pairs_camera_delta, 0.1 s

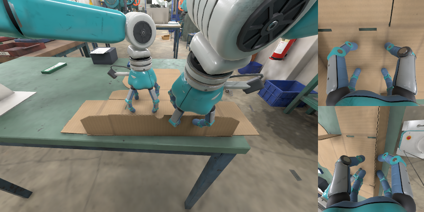R 65 16 283, 0 47 88, -71 62 -33, 43, tips 0 -27 123, 29 0 123, 0 29 124, -27 0 123. L -49 -11 408, 0 77 64, -69 -47 56, 82, tips 0 48 124, 47 0 123, 0 -47 123, -47 0 123. Base. Head 0 40. Camera 269, 0 -77 -64

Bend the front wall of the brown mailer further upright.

R: position x=+0 y=-11 z=+16 rotation rx=-1.9 ry=+0.0 rz=+0.0 grip=-2 index index_x=-2 index_y=+0 index_z=+0 middle middle_x=+0 middle_y=-2 middle_z=-1 ring ring_x=+0 ring_y=+0 ring_z=+0 | L: position x=-3 y=+13 z=+6 rotation rx=+0.3 ry=-0.1 rz=+0.2 grip=+6 thumb thumb_x=+0 thumb_y=+0 thumb_z=+0 index index_x=+6 index_y=+0 index_z=+1 middle middle_x=+0 middle_y=-6 middle_z=+1 ring ring_x=+3 ring_y=+0 ring_z=+0 | base forward=+0 left=+0 turn_left=+0.0
